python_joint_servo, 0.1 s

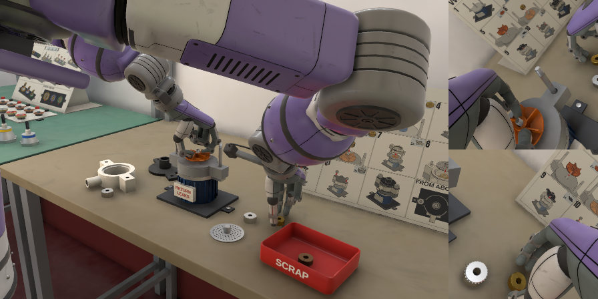R joints 82 51 -106 99 30 -41 71, 489 -198 23, 0 0 -100, 98 18 0, 36, tips 15 21 125, 24 72 126, 6 72 125, -10 40 66. L joints 93 29 -106 105 40 -55 71, 471 4 102, 0 1 -100, -91 42 1, 8, tips 18 -30 107, 18 -62 108, 6 -45 63, -10 -43 56. Torso joints 521. Base. Camera -167 -525 416, 77 55 -33, 59 -81 3
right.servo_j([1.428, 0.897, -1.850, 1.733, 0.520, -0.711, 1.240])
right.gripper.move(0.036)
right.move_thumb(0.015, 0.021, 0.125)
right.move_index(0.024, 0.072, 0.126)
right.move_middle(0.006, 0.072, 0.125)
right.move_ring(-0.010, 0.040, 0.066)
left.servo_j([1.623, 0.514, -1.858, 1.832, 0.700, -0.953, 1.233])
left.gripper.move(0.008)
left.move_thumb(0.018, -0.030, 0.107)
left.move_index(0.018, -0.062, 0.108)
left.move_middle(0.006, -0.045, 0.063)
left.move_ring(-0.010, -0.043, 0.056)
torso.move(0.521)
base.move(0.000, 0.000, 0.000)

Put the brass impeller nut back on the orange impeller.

right.servo_j([1.413, 0.893, -1.848, 1.722, 0.504, -0.702, 1.249])
right.move_ring(-0.010, 0.040, 0.065)
left.servo_j([1.614, 0.512, -1.860, 1.825, 0.692, -0.949, 1.234])
left.gripper.move(0.000)
left.move_thumb(0.018, -0.033, 0.105)
left.move_index(0.019, -0.057, 0.105)
left.move_ring(-0.010, -0.042, 0.057)
